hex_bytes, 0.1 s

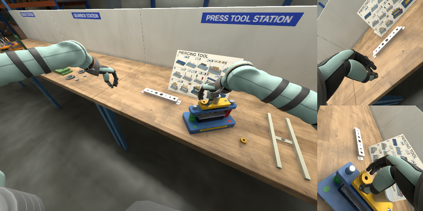R 206 350 400, -1 100 1, -30 -1 95, 37, tips 12 14 104, 20 64 105, 5 64 105. L -234 294 470, 0 100 0, -48 0 -88, 5, tips 13 -30 105, 20 -48 105, 5 -48 105. Base. Camera 517, -2 68 73, 100 3 0

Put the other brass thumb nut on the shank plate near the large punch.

7C27C17418048017E3891800800800800800800800800800800800800800800800EEB800800800800800800800800800800800800
